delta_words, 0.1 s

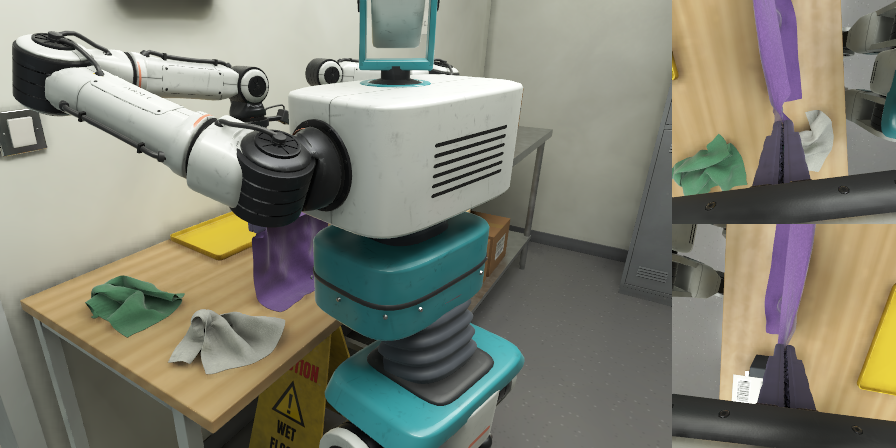R -25 352 1033, 0 100 0, -82 1 57, 2. L -154 352 846, 0 100 -1, 82 -1 -57, 2. Base. Camera 536, 0 38 92, 100 1 0

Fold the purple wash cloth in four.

R left 18 down 17 away 13 tipaway 0 close 2 L left 19 down 17 away 13 tipaway 0 close 1 B500500500
